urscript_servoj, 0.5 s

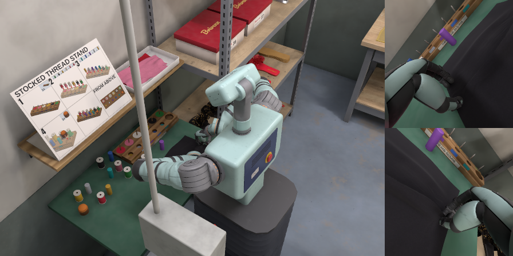R joints 43 61 -85 117 24 -70 116, 379 -222 12, 1 2 -100, 100 0 1, 2, tips 13 33 104, 18 46 105, 4 48 105. L joints 65 17 -105 101 45 -104 153, 365 -15 14, 13 0 -99, -99 -1 -13, 31, tips 13 -18 103, 17 -61 105, 3 -61 105. Torso joints 311. Base. Camera -491 890 1544, 45 -54 -71, -78 -62 -2
servoj([0.7434, 1.0676, -1.4866, 2.0406, 0.4240, -1.2189, 2.0251]) # right
rq_move(248) # right
set_thumb([0.013, 0.033, 0.104]) # right
set_index([0.018, 0.046, 0.105]) # right
set_middle([0.004, 0.048, 0.105]) # right
servoj([1.1381, 0.2893, -1.8303, 1.7594, 0.7822, -1.8163, 2.6773]) # left
rq_move(158) # left
set_thumb([0.013, -0.018, 0.103]) # left
set_index([0.017, -0.061, 0.105]) # left
set_middle([0.003, -0.061, 0.105]) # left
set_torso([0.311])
set_base([0.000, 0.000, 0.0000])

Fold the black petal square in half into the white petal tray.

servoj([0.7409, 1.0642, -1.4899, 2.0344, 0.4221, -1.2149, 2.0234]) # right
rq_move(244) # right
set_thumb([0.013, 0.032, 0.104]) # right
set_index([0.018, 0.045, 0.105]) # right
set_middle([0.004, 0.049, 0.105]) # right
servoj([1.1535, 0.3030, -1.8069, 1.7776, 0.8369, -1.7930, 2.6388]) # left
rq_move(38) # left
set_thumb([0.012, 0.010, 0.102]) # left
set_index([0.017, -0.073, 0.105]) # left
set_middle([0.003, -0.073, 0.105]) # left
